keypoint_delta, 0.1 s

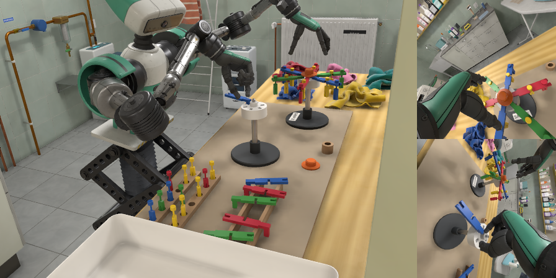R 74 425 1159, 23 86 -46, 80 10 59, 11, tips 15 28 124, 15 66 126, 6 43 74, -10 40 66, -22 39 60. L 324 374 1402, 0 100 -1, -97 0 25, 96, tips 15 12 123, 21 -106 124, 4 -106 125, -13 -107 122, -28 -104 102. Base. Camera 640, -3 44 90, 100 7 0

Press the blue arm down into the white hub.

R499506500497500497504501502t500501501i500500500m500500499r500500500l501500499 L500500500
